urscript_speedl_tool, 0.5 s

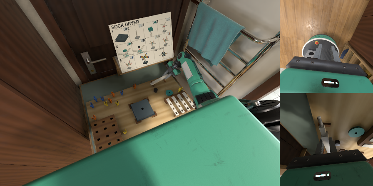R 203 747 646, -47 88 -3, 50 24 -83, 19. L -350 933 -274, 0 100 0, -42 0 91, 30. Base. Head -23 57. Camera 1637, 0 84 55, 100 0 0

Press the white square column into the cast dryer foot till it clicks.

speedl(in_tool([-0.079, 0.024, -0.165, -0.01, 0.23, -1.53]), a=5) # right
rq_move(234) # right
speedl(in_tool([0.000, 0.000, 0.000, 0.00, 0.00, 0.00]), a=5) # left
rq_move(186) # left
set_base([0.000, 0.000, 0.000])
set_head([0.00, 0.00])
